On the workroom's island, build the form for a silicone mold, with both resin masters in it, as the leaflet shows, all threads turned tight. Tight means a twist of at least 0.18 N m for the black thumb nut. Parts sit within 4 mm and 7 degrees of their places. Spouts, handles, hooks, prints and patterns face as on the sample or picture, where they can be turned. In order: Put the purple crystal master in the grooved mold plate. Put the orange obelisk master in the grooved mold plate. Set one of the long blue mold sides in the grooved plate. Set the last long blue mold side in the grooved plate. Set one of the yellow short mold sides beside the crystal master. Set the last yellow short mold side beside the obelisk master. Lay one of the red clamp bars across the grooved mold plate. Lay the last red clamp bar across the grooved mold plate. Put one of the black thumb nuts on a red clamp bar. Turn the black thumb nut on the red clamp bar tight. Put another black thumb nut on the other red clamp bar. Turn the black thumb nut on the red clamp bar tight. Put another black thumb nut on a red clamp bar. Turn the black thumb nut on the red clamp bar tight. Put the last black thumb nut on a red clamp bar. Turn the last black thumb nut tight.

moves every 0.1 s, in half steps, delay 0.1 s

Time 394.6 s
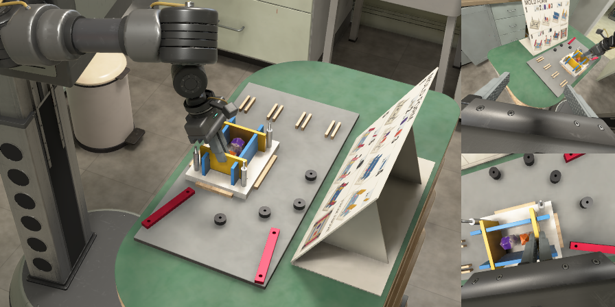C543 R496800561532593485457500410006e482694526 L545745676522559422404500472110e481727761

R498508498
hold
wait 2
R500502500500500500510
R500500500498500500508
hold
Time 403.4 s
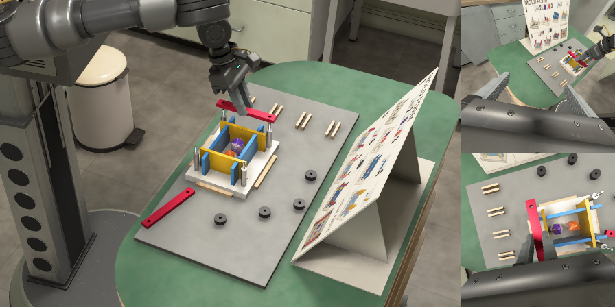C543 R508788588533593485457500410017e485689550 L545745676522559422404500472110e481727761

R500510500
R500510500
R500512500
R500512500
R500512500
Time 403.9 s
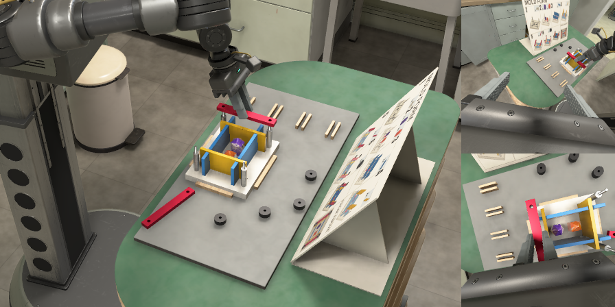C543 R508791588532593485457500410017e486691550 L545745676522559422404500472110e481727761

R500510500
R498512500
R498512500
R498512500500502500500
R500510500
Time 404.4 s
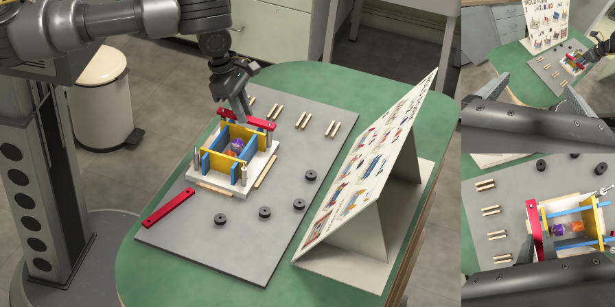C543 R508794588532593485457500410017e487694550 L545745676522559422404500472110e481727761

R500508500
R500506498
hold
hold
R500500500500500500510
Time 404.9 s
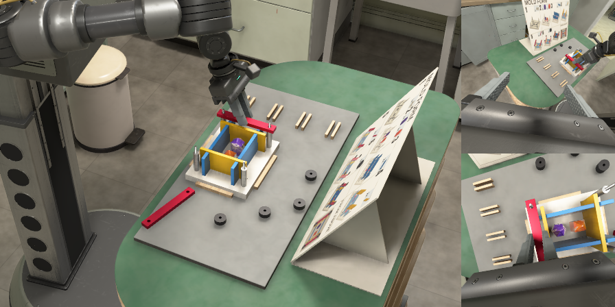C543 R508796588533593484457500410017e487696551 L545745676522559422404500472110e481727761

R500500500500500500506
hold
hold
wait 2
R500488498
R497474496500502500500
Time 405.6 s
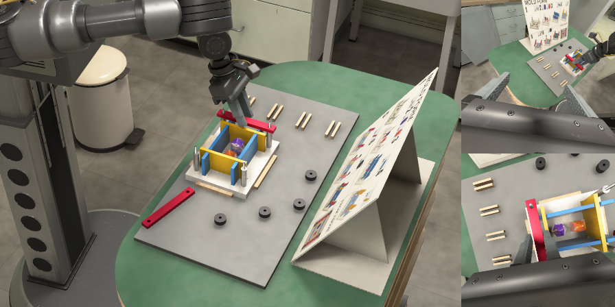C543 R508796588533593484457500410023e487696551 L545745676522559422404500472110e481727761

R492458489500510500500e489456498
R482450479500520500500e482434503
R470446461500536502500e479430496
R457450445500550502512e477434488
R446466429502562502500e479450475
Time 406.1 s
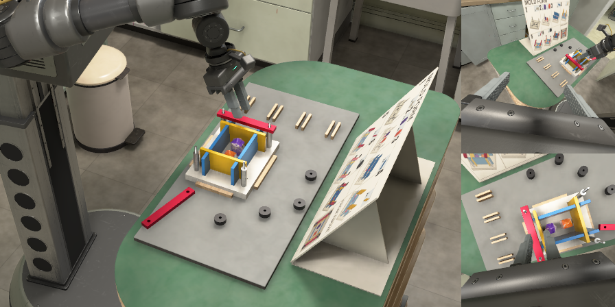C543 R505786584530593480445500417023e484684550 L545745676522559422404500472110e481727761

R438486420502570502500e480456477
R433504415503576504500e486476466
R434516417503576504500e492500455
R432528419502576502500
R434534421502576502500
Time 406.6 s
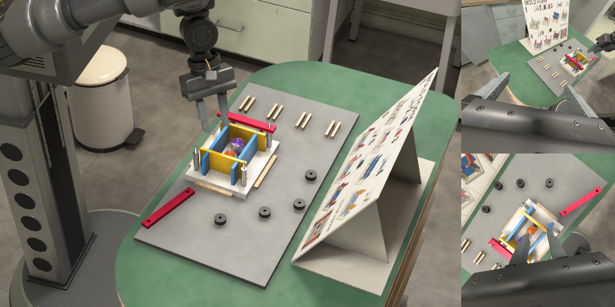C543 R489783565513594469407501463035e480675542 L544745676522559422404500472110e481727761

R437542424502576502500
R440552430502576502500
R443560435502574500500e491568410
R448562440502572500500e484570412
R454562450502566500500e480562422
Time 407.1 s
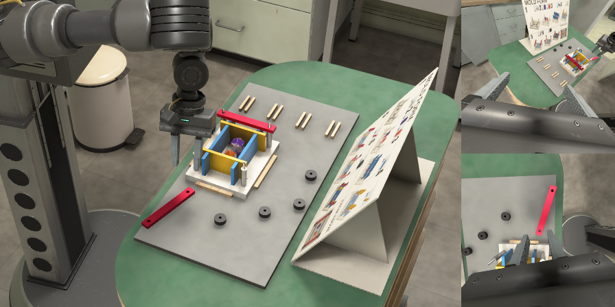C543 R474794546491595470404500529035e478687522 L545745676522559422404500472110e481727761

R464556460502556500500
R475540474502540498500
R485524484500524498500
R493512493500512500500
R498504498
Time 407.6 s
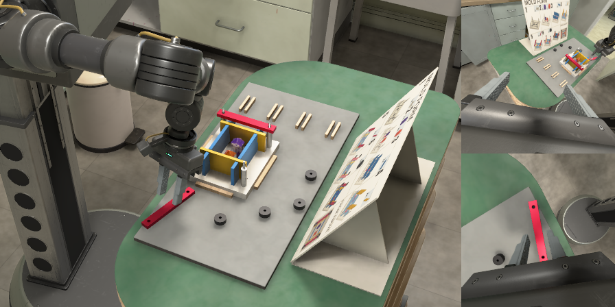C543 R465807537481596478425500567035e474700508 L545745676522559422404500472110e481727761

hold
hold
hold
R500506500
R500514500
R500524500e500532490
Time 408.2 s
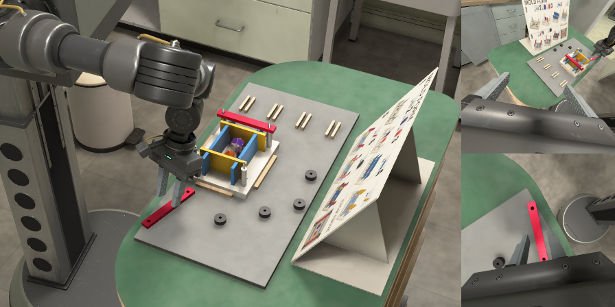C543 R465807537480596478427500568035e473701507 L545745676522559422404500472110e481727761

R502528500e497544484
R500522498
R500512498
R500504500
hold
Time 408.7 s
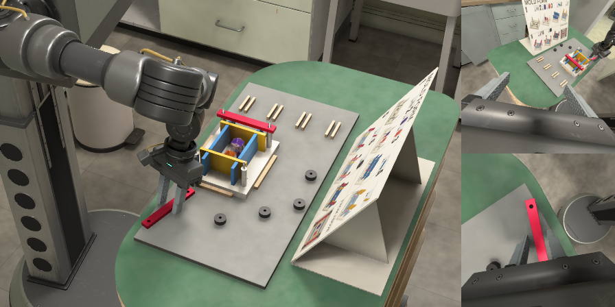C543 R465813536480596478427500568035e473708505 L545745676522559423404500472110e481727761

hold
hold
hold
R500500500500500500464
hold
hold
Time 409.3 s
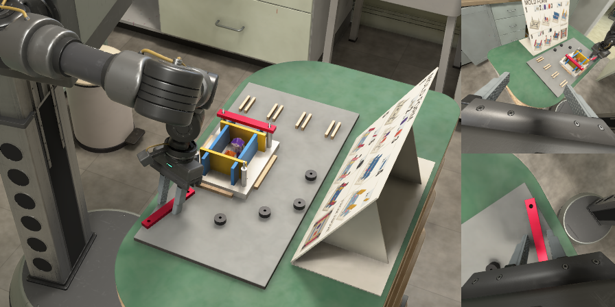C543 R465813536480596478427500568030e473708506 L545745676522559422404500472110e481727761

hold
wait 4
R500490500
R500476500
R502460500500494500500
R504450501500484500500
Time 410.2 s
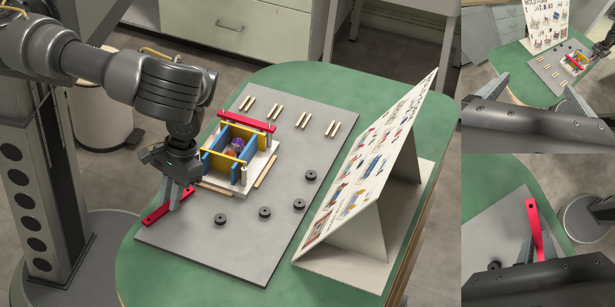C543 R465811537480596478427500568017e473706505 L545745676522559422404500472110e481727761

R507442505500472500500
R512440508500462500500
R516444509500452500500
R520450510500446500500e505450529
R523456514500442500500e506452531
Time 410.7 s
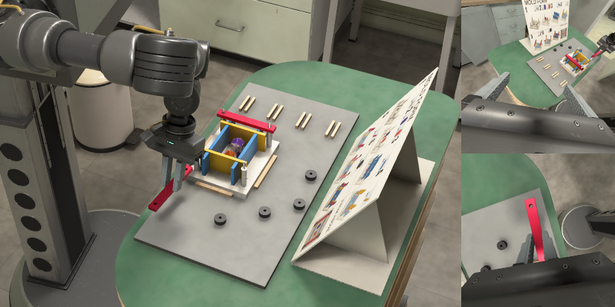C543 R468797538487596474411500546017e473694508 L545745676522559422404500472110e481727761

R523460516500442500500e503446536
R526462518500442500500e499442541
R530462519500442500500e496446535
R533468524500442500500
R535472526500440500500
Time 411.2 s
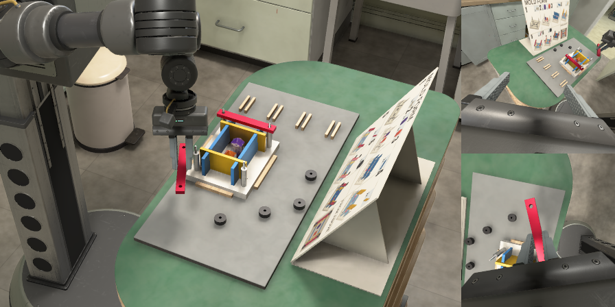C543 R474787542501596471400500496017e473680517 L545745676522559422404500472110e481727761

R538476528500440500500
R538484528500442500500
R540494531500442498500
R538502532500440498500
R536512530500440500500e506514499
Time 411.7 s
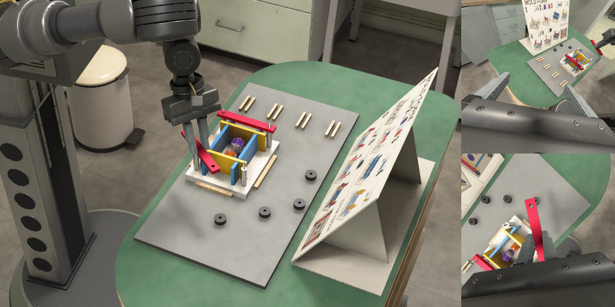C543 R484782549516596475415500447017e473677520 L545745676522559422404500472110e481727761

R531520525500442500500
R526524522500450500500
R522524518502458500500
R515518514502468500500
R507512507500480498500e503526485
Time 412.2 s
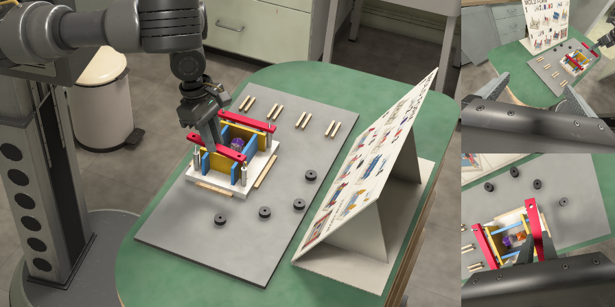C543 R492786556525596485449500414017e475683518 L545745676522559422404500472110e481727761

R503504504500490498500
R500502500
hold
R500500500
hold
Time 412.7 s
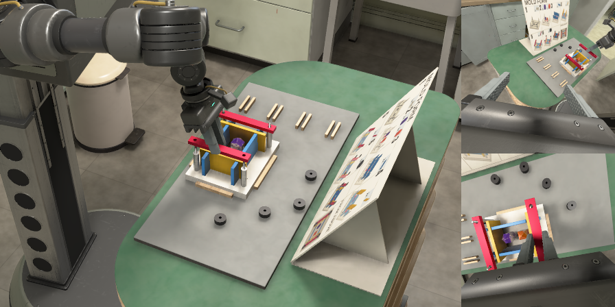C543 R493788557527595487457500410017e475687516 L545745676522559422404500472110e481727761

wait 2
R500500500
R500504500
R500508500
R500510500
R500510500
R498512500
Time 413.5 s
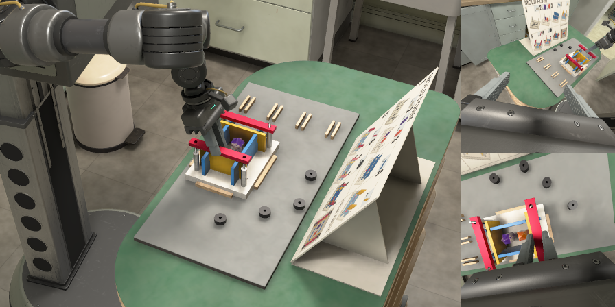C543 R493790557527595487457500410017e476688516 L545745676522559422404500472110e481727761

R498512500
R500512500
R500510500
R500512500
R498512500
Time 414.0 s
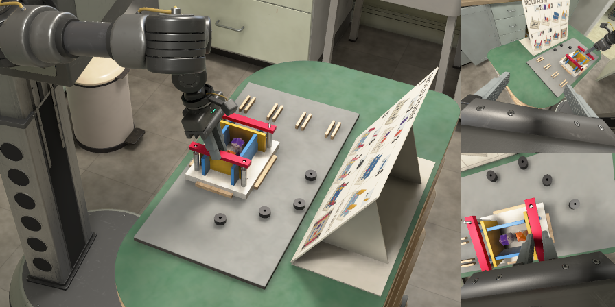C543 R493793557527595487457500410017e477691517 L545745676522559422404500472110e481727761

R498512500
R500510498
R500508498
R500506500
hold
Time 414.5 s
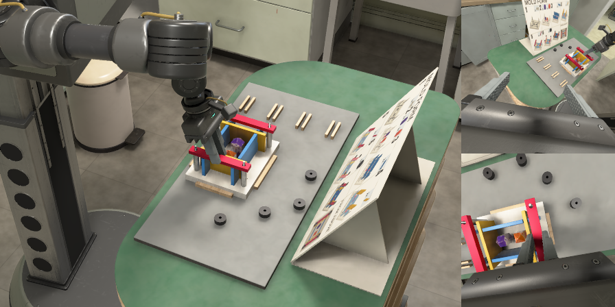C543 R493796557527595487457500410017e477694517 L545745676522559422404500472110e481727761

hold
R500500500500500500510
R500500500500500500506
hold
hold
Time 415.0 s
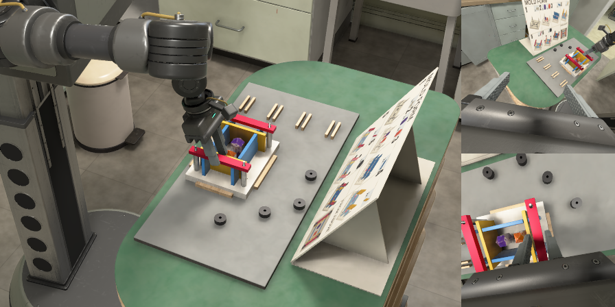C543 R493796557527596487457500410024e478694517 L545745676522559422404500472110e481727761

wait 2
R500488498
R502476498
R509462492501490504500
R519456482501480506520
R534458465502464512500
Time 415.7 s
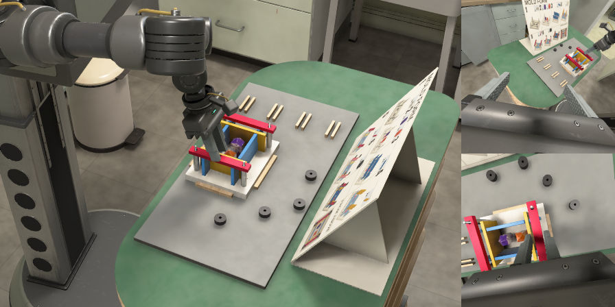C543 R494792556526596488459500409023e476691515 L545745676522559422404500472110e481727761

R548468450503450516500e448484428
R560488438504438522500e456500439
R567504433502428524500e475510462
R567522433500426522500e498518490
R562534440497432519500
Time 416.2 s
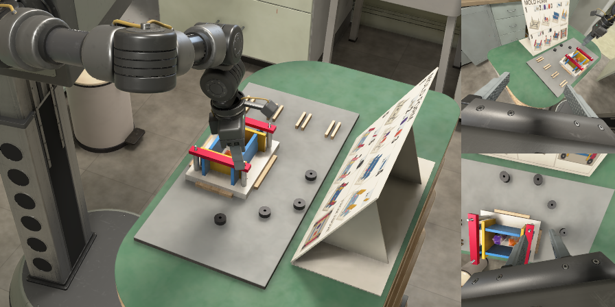C543 R506786543513599499503499400043e466688500 L544745676523559423404500472110e481727761

R548552450495446515500
R534564463496460511500e531550523
R518566478497476507500e523558512
R506562489498488502500e515556505
R501546496
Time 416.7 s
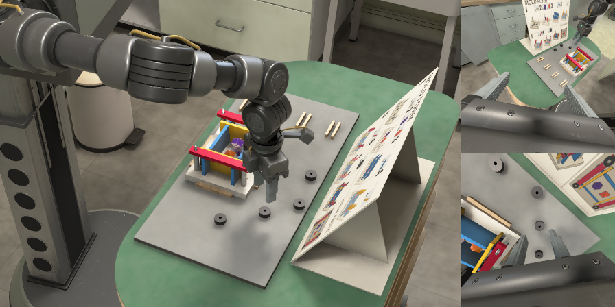C543 R517799532500600500544500410043e471698504 L545745676522559422404500472110e481727761

R500530500
R500514502
hold
hold
hold
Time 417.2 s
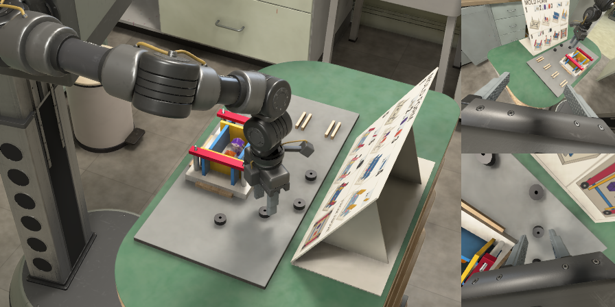C543 R517806532500600500546500411043e473704505 L545745676522559422404500472110e481727761

hold
R498508498
R498516500
R500528500
R500532500
R500528500
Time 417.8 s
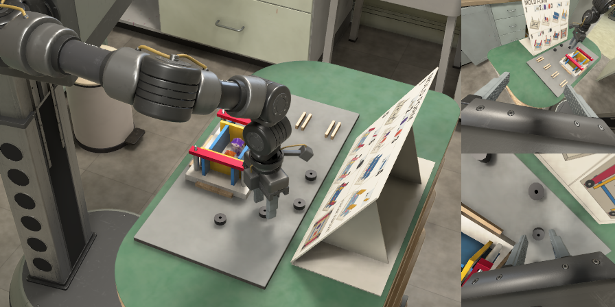C543 R517810532500600500546500411043e473706505 L545745676522559422404500472110e481727761

R500516500
R500506500
hold
hold
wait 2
R500500500500500502460
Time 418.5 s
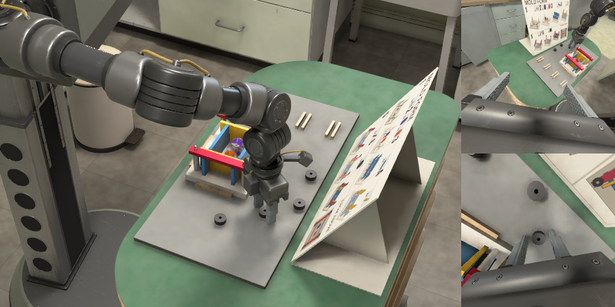C543 R517813532500600500546500411043e473709506 L545745676522559422404500472110e481727761

R500500500500500502460
R500500500500500500460
R500500500500500500472
hold
hold
hold
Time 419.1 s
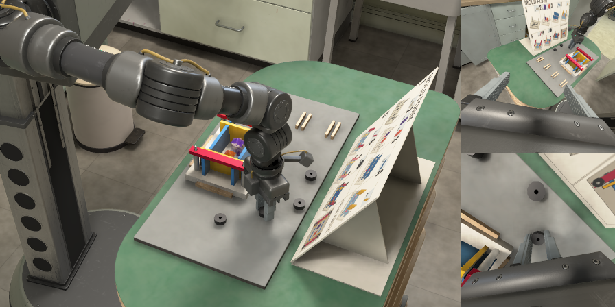C543 R517813532499600500546500411025e474709506 L545745676522559422404500472110e481727761

hold
R498488498
R498472500500498500500
R499450504500494498500
R496434511500486500500
R492420524500468500500
R487414539500446500500
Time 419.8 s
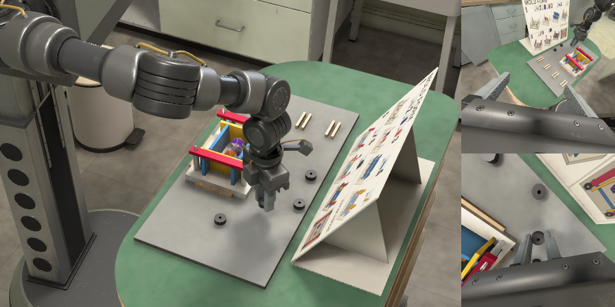C543 R517804533500600500550500413025e472702505 L545745676522559422404500472110e481727761

R478418559500424500500
R473430574500408502500e503428538
R469444585500398502500
R466456592500396500500
R465468596500396500500
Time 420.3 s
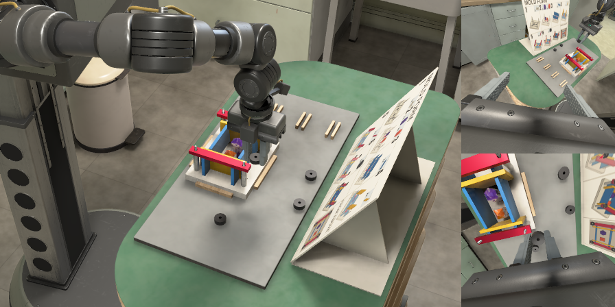C543 R511786548500600500593500464025e472685512 L544745676522559422404500472110e481727761

R465476598500396502500
R464486600500396502500
R462498603500394500500e519474578
R463512598502396500500
R467522594502398502500
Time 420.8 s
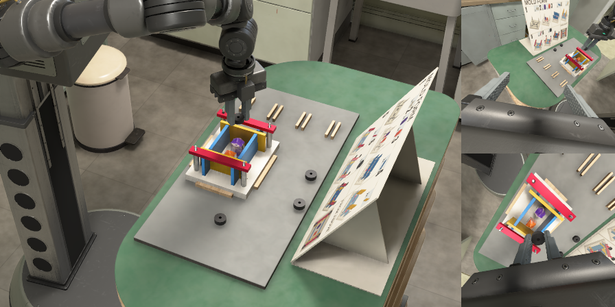C543 R502780573500600500584500554025e476676529 L545745676522559422404500472110e481727761

R471530583500406502500
R474532568500420500500
R482528548502442500500
R489518530502464500500
R494510513500482500500
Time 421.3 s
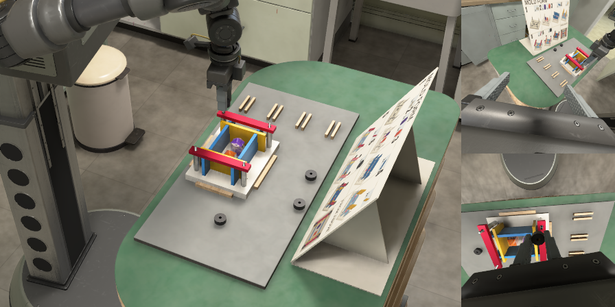C543 R495787593500600500525500597025e481679546 L545745676522559422404500472110e481727761

hold
hold
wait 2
R500502500
R500506500
R500512500
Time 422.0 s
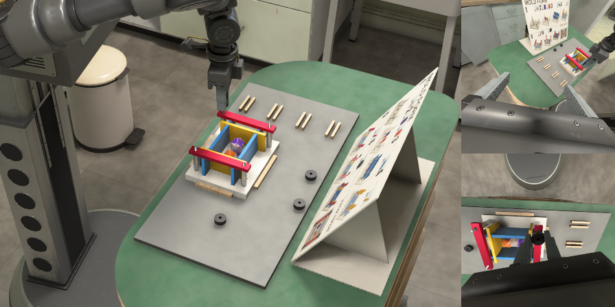C543 R495789595500600500517500599025e482679548 L545745676522559422404500472110e481727761

R500514498
R500516498
R500516498
R500512500
R500508500
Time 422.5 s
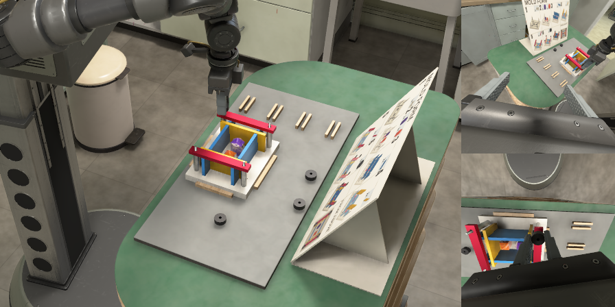C543 R495792594500600500517500599025e483682549 L545745676522559422404500472110e481727761

hold
hold
R500502498500522500500
R500502498500550500500e501504496
R500502498500582500500
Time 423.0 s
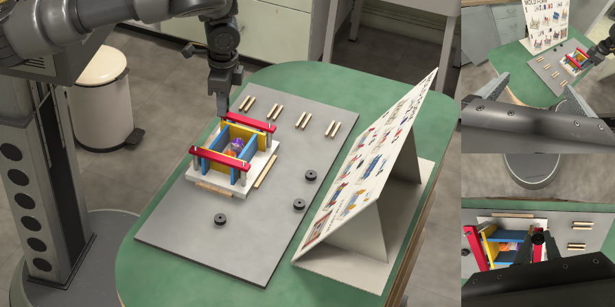C543 R495793595500600500522500598025e483683548 L544745676522559422404500472110e481727761

R500500498500604500500
R500500498500616500500
R500500498500620500500
R500498498500618500500
R498498498500618500500e504518487
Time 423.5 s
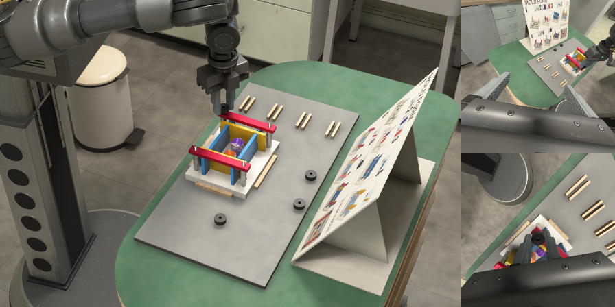C543 R495793595500600500589500545024e484688545 L545745676522559422404500472110e481727761

R498500498500618500500
R498500498500618500500
R500498498500620500500e502518489
R498498498500620500500
R498498498500618500500
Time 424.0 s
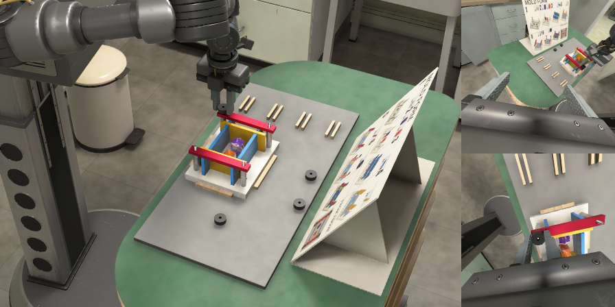C543 R495793595500600500584500445024e485693542 L545745676522559422404500472110e481727761

R498498498500618500500
R500498498500620500500e502518491
R498498500500620500500
R498498500500618500500
R498498500500618500500e500500500
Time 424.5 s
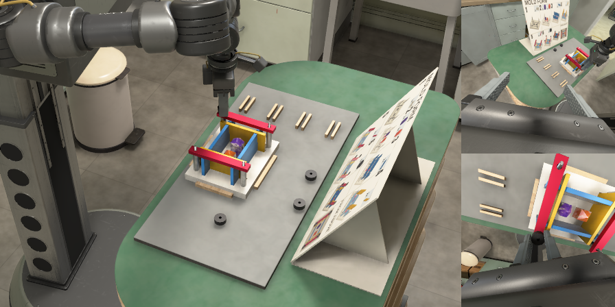C543 R495793595500600500495500400024e486698540 L545745676522559422404500472110e481727761

R498498500500620500500e499488504
R498498500500620500500
R500498500500620500500e501508494
R500498500500620500500e499492504
R500498500500618500500
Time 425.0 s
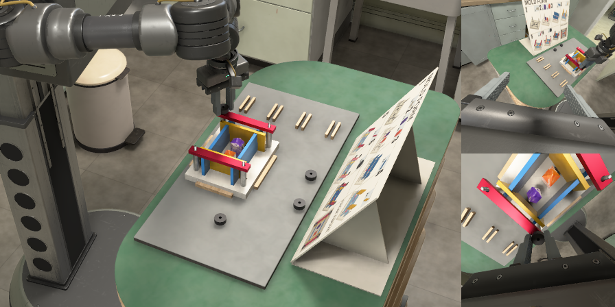C543 R495793595500600500411500455024e486699540 L545745676522559422404500472110e481727761

R500498500500620500500e500504500
R500498500500620500500e500496500
R500498500500618500500e500494500
R500498500500618500500
R500498500500614500500e501514494
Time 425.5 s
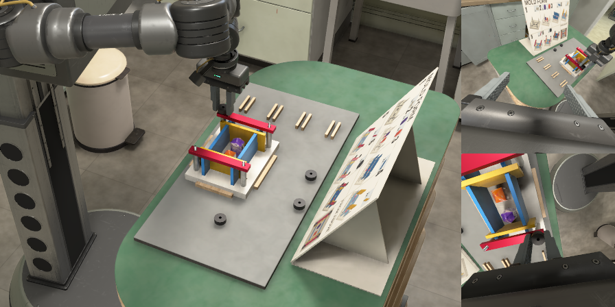C543 R495793595500600500416500555024e486699540 L545745676522559422404500472110e481727761

R500498500500592500500
R500498500500564500510
R500498500500534500500
hold
R498500500500502500500
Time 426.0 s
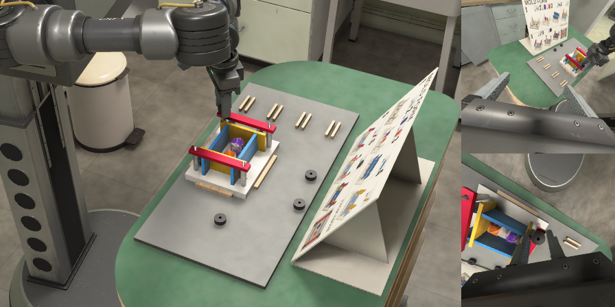C543 R495793595500600500471500596034e486702539 L545745676522559422404500472110e481727761

R498502500500494500500
R500500500500464500500
R500500500500428500500e499484504
R500500500500402500500
R498500498500388500500
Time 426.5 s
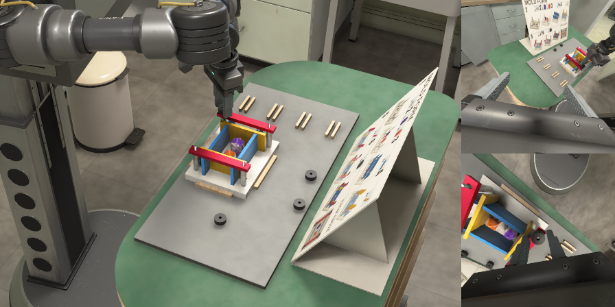C543 R495793595500600500449500586034e486700539 L545745676522559422404500472110e481727761

R500498500500382500500e498476509
R500500498500382500500
R500500500500382500500
R500500500500380500500e498478509
R500500500500382500500
